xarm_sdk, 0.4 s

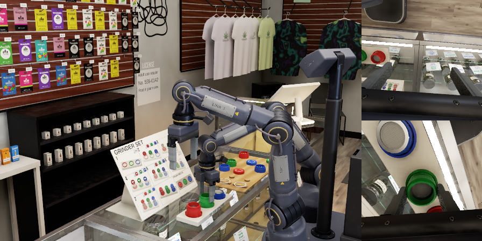R 407 151 57, 0 0 -100, -94 34 0, 55. L 309 472 323, 0 0 -100, 0 100 0, 110. Base. Camera -368 1510 748, 54 -81 -23, -83 -55 0
right.set_servo_cartesian([407.2, 151.4, 56.9, -179.9, 0.1, -110.0])
right.set_gripper_position(425)
left.set_servo_cartesian([308.7, 472.2, 323.1, 180.0, -0.1, -180.0])
left.set_gripper_position(850)
base.move(0.0, 0.0, 0.0)

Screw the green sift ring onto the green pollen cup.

right.set_servo_cartesian([406.8, 152.1, 53.1, -179.9, 0.1, -164.1])
right.set_gripper_position(349)
left.set_servo_cartesian([308.7, 472.5, 322.9, 180.0, -0.1, -180.0])
base.move(0.0, -0.1, 0.0)
